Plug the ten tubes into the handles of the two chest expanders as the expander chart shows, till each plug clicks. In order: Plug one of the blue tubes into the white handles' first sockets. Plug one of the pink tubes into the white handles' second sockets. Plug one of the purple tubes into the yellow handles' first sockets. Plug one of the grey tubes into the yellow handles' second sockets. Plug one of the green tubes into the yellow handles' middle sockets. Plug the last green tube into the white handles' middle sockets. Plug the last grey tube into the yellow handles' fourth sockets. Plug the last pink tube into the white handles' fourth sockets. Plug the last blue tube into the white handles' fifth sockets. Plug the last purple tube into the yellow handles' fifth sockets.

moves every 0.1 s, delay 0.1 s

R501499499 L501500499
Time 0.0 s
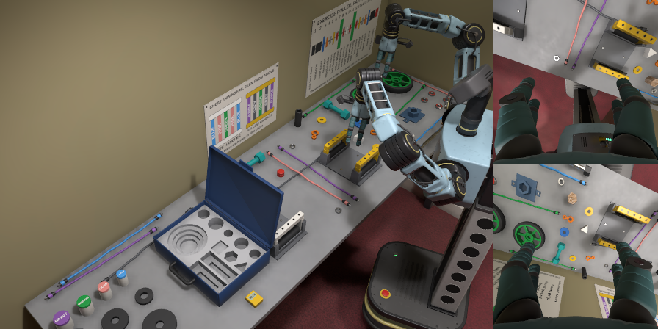C543 R639767685500600500460500408112t519434631i519566631m481566631r481434631e713732678 L599776592500600500540500592112t519566631i519434631m481434631r481566631e611736518

R501498499 L501498499
R501495499e499495500 L501495499e500496501
R501490499e499490500 L500490499e500490500
R501484498e499483500 L500484499e499484500
R501478498e499478500 L501479498e499479500
R500473499e498475500 L501474498e500476500
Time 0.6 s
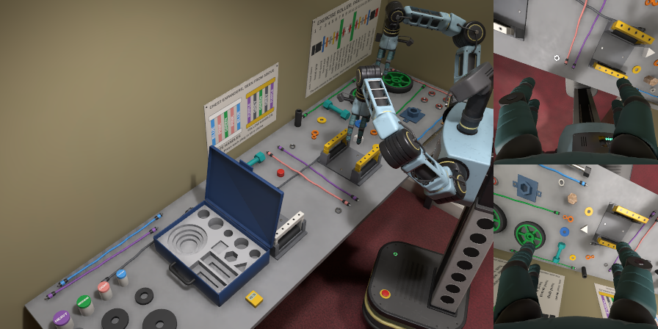C543 R639764685500600500460500408112t519434631i519566631m481566631r481434631e713729678 L598774592500600500540500592112t519566631i519434631m481434631r481566631e611733518

R500469499e497473499 L501469499e501474501
R501469499e497473499 L501469499e500474502
R501470499e498473499 L501470499e500474502
R501473499e499474499 L501473499e500474501
R501474499e499474500 L501474499e500475501
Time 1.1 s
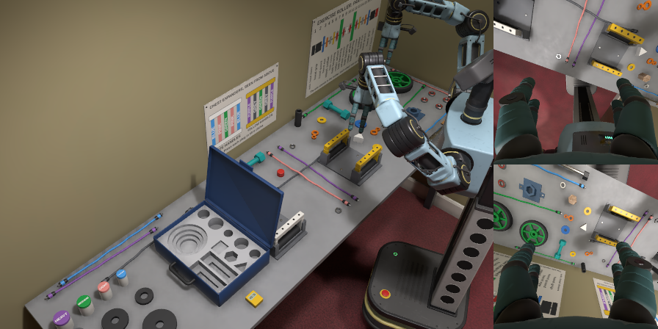C543 R639751685500600500460500408112t519434631i519566631m481566631r481434631e712717678 L599761592500600500540500592112t519566631i519434631m481434631r481566631e611721518

R501475498e499475500 L500475499e499475500
R501474498e499475500 L500475499e499475500
R501475499e499475500 L501475499e499475500
R501474499e499474500 L501474498e500475500
R501475499e499475500 L501475498e500475500
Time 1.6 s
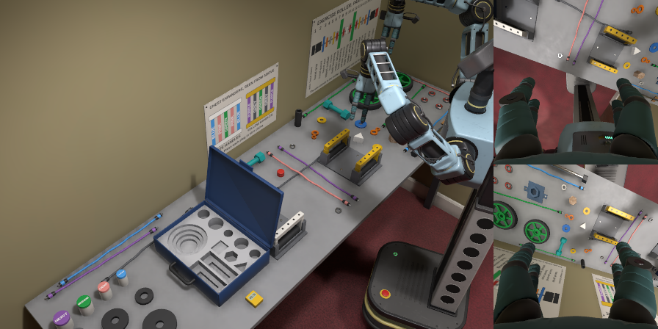C543 R639740685500600500460500408112t519434631i519566631m481566631r481434631e712706678 L598749592500600500540500592112t519566631i519434631m481434631r481566631e611710518

R501474498e498475500 L501474498e500475501
R501475498e498475500 L501475499e499476501
R501475499e499475500 L501476499e499476501
R501475499e499475500 L501475499e499476501
R501474499e498475500 L501474499e500475501
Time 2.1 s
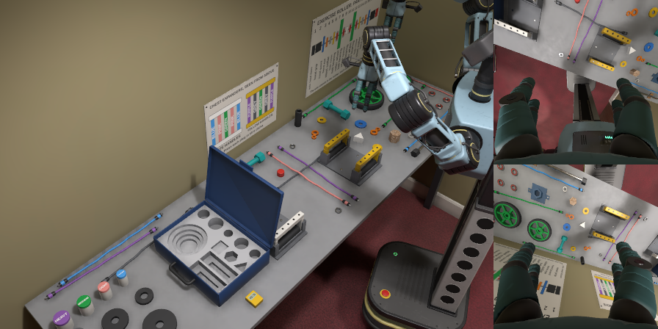C543 R639729685500600500460500408112t519434631i519566631m481566631r481434631e712695678 L599738592500600500540500592112t519566631i519434631m481434631r481566631e611699518

R501474499e498475500 L501474499e500475501
R501474499e498475500 L501475499e500475500
R501476498e499475500 L501476498e499476500
R500476498e499475500 L500476498e499476500
R500475498e499475500 L500475498e499476500
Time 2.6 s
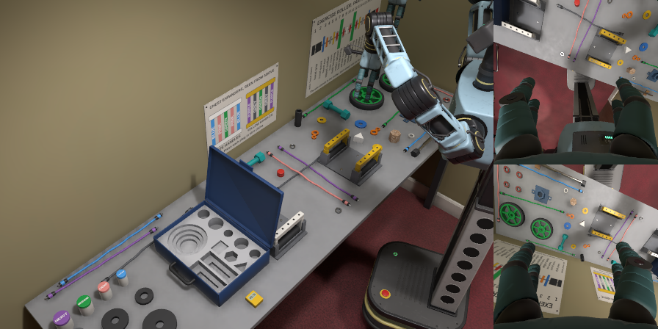C543 R639717685500600500460500408112t519434631i519566631m481566631r481434631e712684678 L599727592500600500540500592112t519566631i519434631m481434631r481566631e611688518

R501474499e498475500 L501474499e500475501
R501474499e499475500 L501475499e500475501
R501477499e499476501 L501477499e499476500
R501481499e500477502 L501482499e498477499
R501487498e500483502 L501487499e498484499
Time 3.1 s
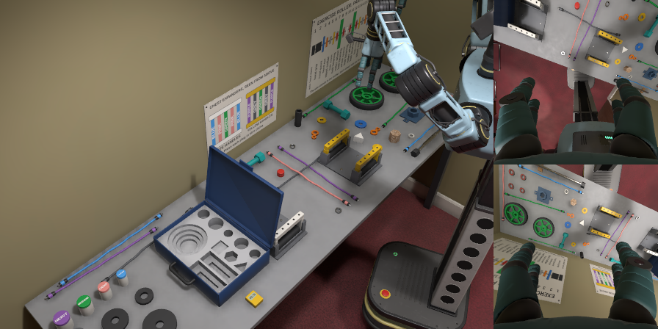C543 R639707685500600500460500408112t519434631i519566631m481566631r481434631e712673678 L599716592500600500540500592112t519566631i519434631m481434631r481566631e611677518

Le499491500
hold
hold
hold
hold
L505502502502500497500
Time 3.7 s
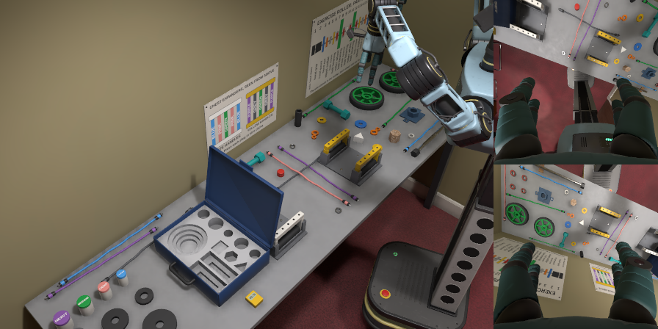C543 R639704685500600500460500408112t519434631i519566631m481566631r481434631e713669678 L598713592500600500540500592112t519566631i519434631m481434631r481566631e611673518

L512507509505499492500
L521512517509498485500
L532515526513497477500
L543515533516494469500
L552509539518490460500
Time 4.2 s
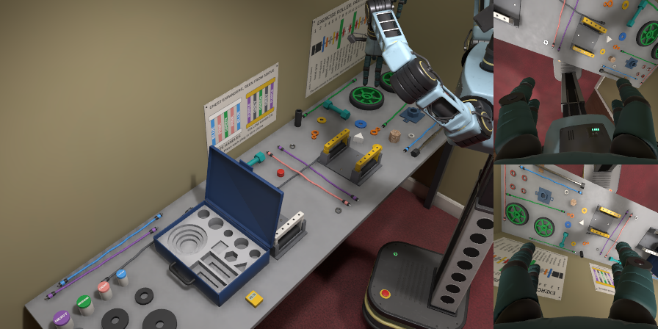C543 R639704685500600500460500408112t519434631i519566631m481566631r481434631e713669678 L607718600520597512536482592112t519566631i519434631m481434631r481566631e608676518

R501499499 L557498542519485451500
L556483543518480442500e473549499
L546468542515475433500e473558497
L527455540509470425500e476563495
L500448537501466417500e481567490
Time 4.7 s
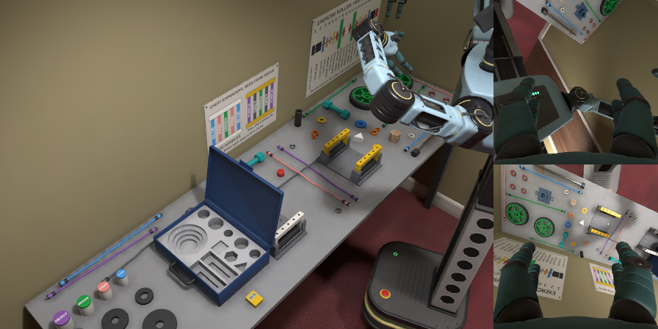C543 R639704685500600500460500408112t519434631i519566631m481566631r481434631e713669678 L629714618569558543489450586112t519566631i519434631m481434631r481566631e597693519

L469452534493465411500e487572487
Re497502499 L439470530484465405500e493577486
L416504530473466398500e500578486
L410549530461470393500e507576488
L424597527453475391500
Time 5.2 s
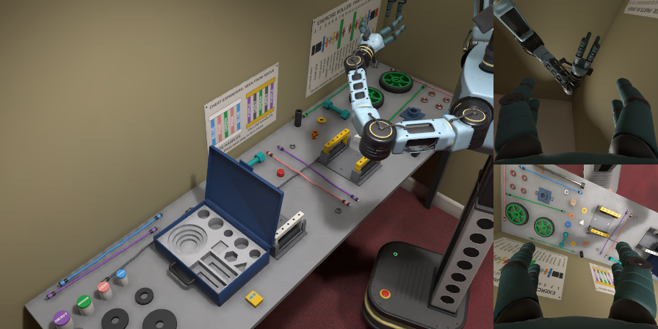C543 R639703685500600500460500408112t519434631i519566631m481566631r481434631e713669678 L610697636542469585429547552112t519566631i519434631m481434631r481566631e592722514

L450631517449480394500
L476645503450482404500e524566494
L488634487456482423500e530564494
L488614472463481444500e535561493
L484596461468480459500e537553491
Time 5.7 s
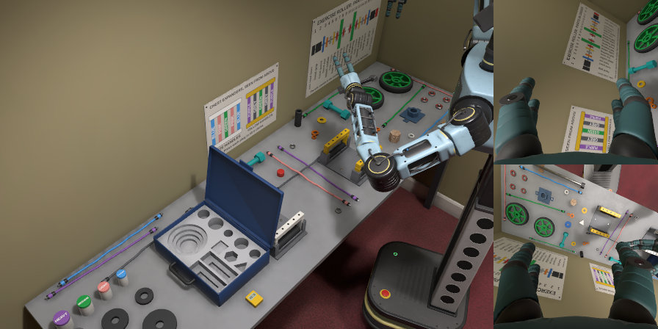C543 R639704685500600500460500408112t519434631i519566631m481566631r481434631e713668678 L590747641494511599537592492112t519566631i519434631m481434631r481566631e600751511

L483587453470480467500e539546491
L487582448472481470500e539539490
L494576445474483473500e538533490
L501568445476485476500e536527490
L505558448478487479500e532521492
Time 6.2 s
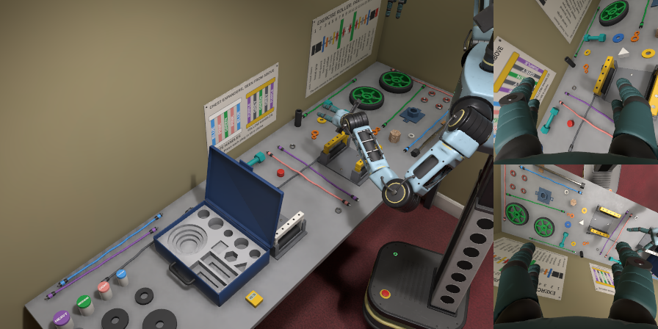C543 R639704685500600500460500408112t519434631i519566631m481566631r481434631e713669678 L584790619488560579585547477112t519566631i519434631m481434631r481566631e617770506

L508548454482489482500e527515494
L508537462485492486500e521511495
L507526472489494490500e514507497
L505514484493496494500e508504499
L503506493497498497500
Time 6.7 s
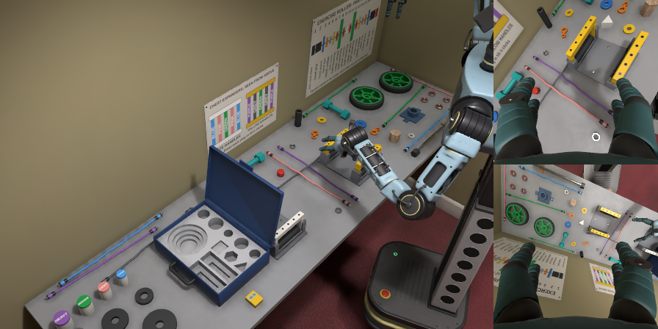C543 R639704685500600500460500408112t519434631i519566631m481566631r481434631e713669678 L588809601495578562596520482112t519566631i519434631m481434631r481566631e628777502

hold
hold
L500499499
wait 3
L501499498
hold
hold
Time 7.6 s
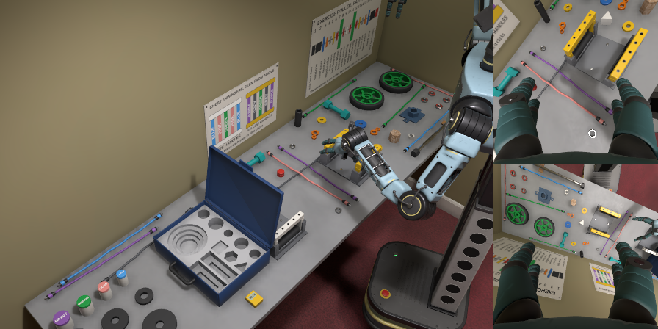C543 R639704685500600500460500408112t519434631i519566631m481566631r481434631e713668678 L588809600496580560597518483112t519566631i519434631m481434631r481566631e629777502

hold
hold
R501501498499500501500
R500504494495501502500
R498509487488502504500
R496514479480504506500e507513512
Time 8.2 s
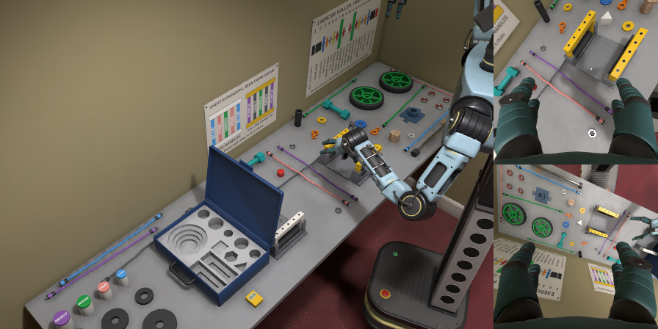C543 R639704684499600496460496409112t519434631i519566631m481566631r481434631e713669679 L588809600496580560597518483112t519566631i519434631m481434631r481566631e629777502

R494516470470506509500e511519516
R492514461461509511500e514525520
R490507452451512511500e517533524
R489495447442515510500e518540526
R488480448433518506500e519549527
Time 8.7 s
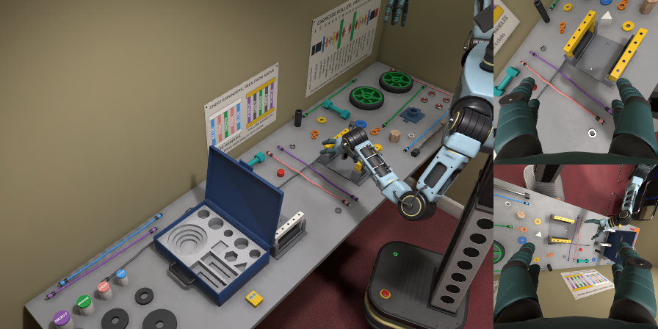C543 R635710669485588454454453425112t519434631i519566631m481566631r481434631e718678686 L588809600496580560597518483112t519566631i519434631m481434631r481566631e629777502

R486465458424521502500e519559527
R478457479415525498500e519570525
R465466510409531493500e517580521
R452494538408536483500e511590515
R443535549412536470500e506595506
